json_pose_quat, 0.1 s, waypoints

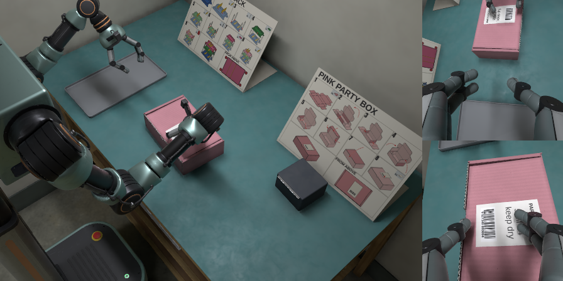R 498 -83 101, -1 62 -79, 99 -8 -8, 68, tips 0 -42 146, 12 40 147, -12 46 146. L 505 187 204, 22 -56 -80, -97 0 -26, 43, tips 0 31 145, 12 -30 147, -12 -29 147. Base. Camera -25 -864 1231, 40 47 -79, 77 -64 0
{"right": {"position": [0.498, -0.083, 0.101], "rotation": [0.247, -0.704, -0.630, -0.215], "gripper": 0.068, "thumb": [0.000, -0.042, 0.146], "index": [0.012, 0.040, 0.147], "middle": [-0.012, 0.046, 0.146]}, "left": {"position": [0.505, 0.187, 0.204], "rotation": [0.116, 0.645, -0.696, 0.293], "gripper": 0.043, "thumb": [0.000, 0.031, 0.145], "index": [0.012, -0.030, 0.147], "middle": [-0.012, -0.029, 0.147]}, "base": [0.000, 0.000, 0.000]}

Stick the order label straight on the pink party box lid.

{"right": {"position": [0.483, -0.082, 0.096], "rotation": [0.249, -0.705, -0.629, -0.212], "gripper": 0.071, "thumb": [0.000, -0.041, 0.146], "middle": [-0.012, 0.051, 0.148]}, "left": {"rotation": [0.115, 0.643, -0.696, 0.297], "index": [0.012, -0.029, 0.147], "middle": [-0.012, -0.030, 0.147]}}
